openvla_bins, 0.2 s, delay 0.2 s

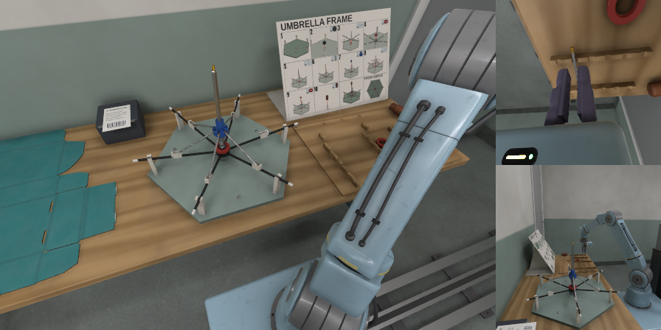R 477 -82 658, 2 66 75, -43 -67 60, 10. Base. Camera 1267, 0 -66 -75

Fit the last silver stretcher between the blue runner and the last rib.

130 129 129 129 129 129 35 128 128 128
